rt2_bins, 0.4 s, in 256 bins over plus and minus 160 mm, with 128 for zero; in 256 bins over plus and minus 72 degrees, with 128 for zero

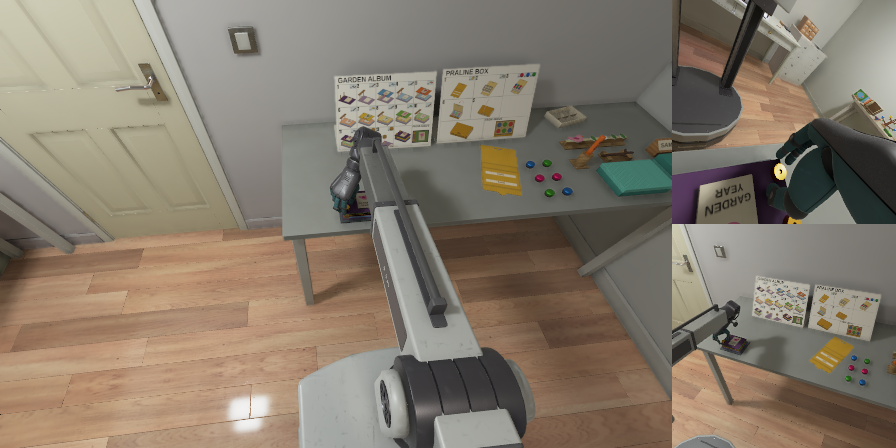R 653 48 59, 1 1 -100, -70 71 0, 34, tips 15 23 122, 24 72 123, 6 73 123, -9 31 78, -19 32 70. Base. Camera 26 162 864, 57 -7 -82, -12 -99 0

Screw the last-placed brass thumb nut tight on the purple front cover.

0 128 128 128 128 129 133 197 128 133 128 128 123 128 128 123 128 128 128 128 128 128 128 128 128 128
